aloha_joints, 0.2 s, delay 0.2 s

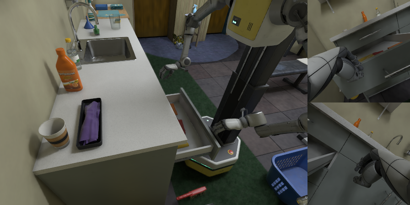R joints 6 57 -80 80 -81 -56 157, 397 -361 766, 53 5 -84, 85 -2 53, 17, tips 16 34 134, 25 67 136, 7 67 135, -11 67 131. L joints -2 51 -86 84 -88 -58 157, 252 239 734, 41 -26 -88, -90 2 -43, 4, tips 17 -41 134, 25 -61 135, 7 -60 135, -12 -61 131. Torso joints 893. Base. Camera 822 730 1505, -23 -72 -66, -96 28 3
[-0.041, 0.887, -1.503, 1.467, -1.539, -1.017, 2.735, 0.03, 0.017, -0.041, 0.134, 0.025, -0.061, 0.135, 0.007, -0.060, 0.135, -0.012, -0.061, 0.131, 0.097, 1.003, -1.394, 1.399, -1.405, -0.980, 2.737, 0.16, 0.016, 0.034, 0.134, 0.025, 0.067, 0.136, 0.007, 0.067, 0.135, -0.011, 0.067, 0.131, 0.893, 0.000, 0.000, 0.000]

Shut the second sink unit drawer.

[-0.051, 0.813, -1.493, 1.352, -1.554, -1.047, 2.757, 0.04, 0.016, -0.040, 0.134, 0.025, -0.061, 0.135, 0.007, -0.060, 0.135, -0.012, -0.061, 0.131, 0.097, 1.003, -1.394, 1.399, -1.406, -0.980, 2.737, 0.16, 0.016, 0.034, 0.134, 0.025, 0.067, 0.136, 0.007, 0.067, 0.135, -0.011, 0.068, 0.131, 0.893, 0.000, 0.000, 0.000]
